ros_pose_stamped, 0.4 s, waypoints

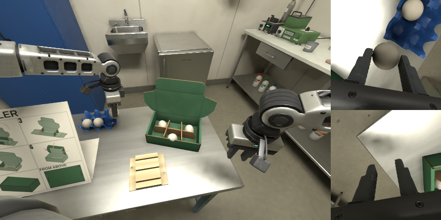R 363 -138 142, 4 0 -100, -8 100 0, 30. L 448 345 125, -6 16 -98, 78 63 6, 43. Base. Head 16 45. Camera 118 22 530, 68 19 -71, 27 -96 0
right_pose: {position: {x: 0.3629, y: -0.1384, z: 0.1417}, orientation: {x: -0.039, y: 0.999, z: 0.001, w: 0.019}}
right_gripper: {position: 0.0302}
left_pose: {position: {x: 0.4480, y: 0.3455, z: 0.1248}, orientation: {x: -0.426, y: -0.900, z: -0.061, w: 0.063}}
left_gripper: {position: 0.0427}
base: {forward: 0.0000, left: 0.0000, turn_left: 0.000}
head: {pan: 0.275, tilt: 0.783}

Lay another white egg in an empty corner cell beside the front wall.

right_pose: {position: {x: 0.3629, y: -0.1384, z: 0.1419}, orientation: {x: -0.039, y: 0.999, z: 0.001, w: 0.019}}
left_pose: {position: {x: 0.4432, y: 0.2597, z: 0.1295}, orientation: {x: -0.230, y: -0.972, z: -0.040, w: -0.024}}
left_gripper: {position: 0.0407}
